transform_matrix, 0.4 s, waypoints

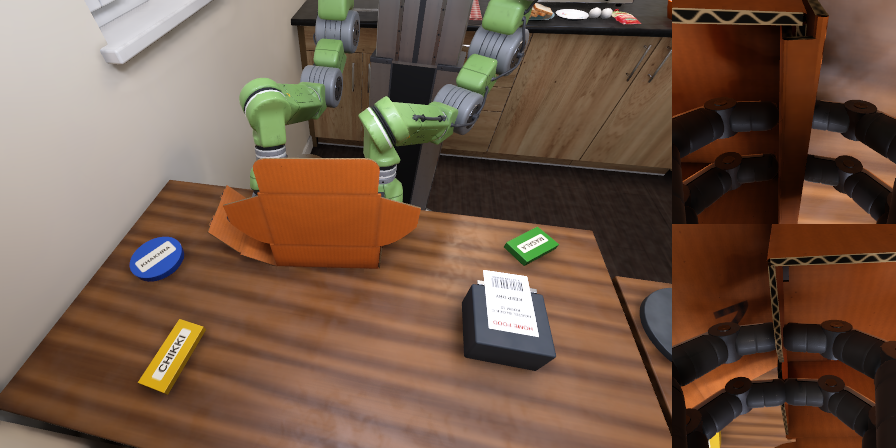R 564 -155 55, 30 8 -95, -28 96 -1, 0, tips 19 -8 129, 18 6 130, -18 6 127, -18 -5 127. L 504 53 29, 19 6 -98, -30 95 0, 11, tips 19 17 129, 18 -11 126, -18 -11 127, -18 17 127. Base. Camera 945 148 597, -59 -26 -76, -35 93 -4
right matrix: -0.911 -0.280 0.302 0.564 -0.268 0.960 0.081 -0.155 -0.313 -0.007 -0.950 0.055; gripper: 0.000; thumb: 0.019 -0.008 0.129; index: 0.018 0.006 0.130; middle: -0.018 0.006 0.127; ring: -0.018 -0.005 0.127
left matrix: -0.936 -0.299 0.187 0.504 -0.293 0.954 0.058 0.053 -0.196 0.000 -0.981 0.029; gripper: 0.011; thumb: 0.019 0.017 0.129; index: 0.018 -0.011 0.126; middle: -0.018 -0.011 0.127; ring: -0.018 0.017 0.127
base: 0.000 0.000 0.000

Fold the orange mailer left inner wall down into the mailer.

right matrix: -0.919 -0.277 0.281 0.562 -0.265 0.961 0.080 -0.154 -0.292 -0.001 -0.956 0.041; thumb: 0.019 0.004 0.122; index: 0.018 -0.013 0.117; middle: -0.018 -0.011 0.118; ring: -0.018 0.012 0.118
left matrix: -0.832 -0.305 0.464 0.512 -0.266 0.952 0.150 0.058 -0.488 0.001 -0.873 0.054; gripper: 0.016; thumb: 0.019 0.017 0.130; index: 0.018 -0.015 0.129; middle: -0.018 -0.015 0.129; ring: -0.018 0.016 0.130
